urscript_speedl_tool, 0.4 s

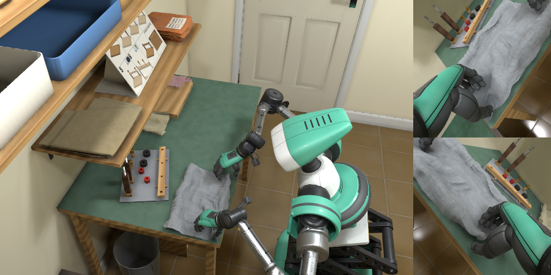R 93 1262 1129, -4 100 -1, -99 -4 -13, 41, tips 15 18 125, 21 75 125, 4 75 125, -12 76 121, -28 78 109. L 22 1264 866, -3 100 2, 77 4 -64, 42, tips 15 -18 124, 21 -75 126, 4 -75 125, -13 -76 122, -28 -77 109. Base. Camera 1286, 0 67 74, 100 0 0

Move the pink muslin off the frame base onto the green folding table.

speedl(in_tool([0.000, 0.001, -0.004, 0.00, 0.00, 0.00]), a=5) # right
rq_move(144) # right
set_thumb([0.000, 0.000, 0.000]) # right
set_index([0.000, 0.000, 0.000]) # right
set_middle([0.000, 0.000, 0.000]) # right
set_ring([0.000, 0.000, 0.000]) # right
set_little([0.000, 0.000, 0.000]) # right
speedl(in_tool([0.000, -0.001, -0.004, 0.00, 0.00, 0.00]), a=5) # left
rq_move(142) # left
set_thumb([0.000, 0.000, 0.000]) # left
set_index([0.000, 0.000, 0.000]) # left
set_middle([0.000, 0.000, 0.000]) # left
set_ring([0.000, 0.000, 0.000]) # left
set_little([0.000, 0.000, 0.000]) # left
set_base([0.000, 0.000, 0.000])
